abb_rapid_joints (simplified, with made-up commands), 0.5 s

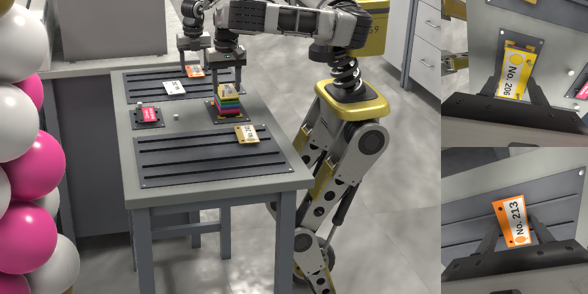R joints 97 73 -112 115 -94 75 -48, 374 -332 20, 0 0 -100, -100 1 0, 67. L joints 104 14 -107 112 -82 73 5, 331 -3 72, 0 0 -100, 100 0 0, 55. Torso joints 399. Base. Camera 678 1692 765, -17 -87 -46, -98 20 -1
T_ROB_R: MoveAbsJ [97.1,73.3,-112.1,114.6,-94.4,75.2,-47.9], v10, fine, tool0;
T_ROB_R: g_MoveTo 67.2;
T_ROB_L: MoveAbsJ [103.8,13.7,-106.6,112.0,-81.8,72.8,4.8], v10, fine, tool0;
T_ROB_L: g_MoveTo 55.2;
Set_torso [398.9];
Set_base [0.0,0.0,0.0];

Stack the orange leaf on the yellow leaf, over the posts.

T_ROB_R: g_MoveTo 49.2;
T_ROB_L: MoveAbsJ [103.2,13.5,-107.3,111.9,-82.7,72.2,5.0], v20, fine, tool0;
T_ROB_L: g_MoveTo 67.2;
